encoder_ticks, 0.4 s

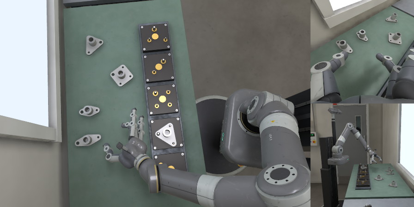R joints -75 35 -41 124 118 -34 55, 585 164 139, 68 -41 -61, -50 -86 2, 83, tips 0 -54 175, 30 124 157, 0 52 178, -30 123 158. Torso joints 779. Camera 424 201 1095, 3 -20 -98, -98 -17 1
1195,2451,1584,3459,3392,1660,2675,83,0,-54,175,30,124,157,0,52,178,-30,123,158,779

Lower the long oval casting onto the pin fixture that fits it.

1262,2556,1539,3357,3094,1847,2771,83,0,-54,175,30,124,158,0,53,178,-30,125,157,780
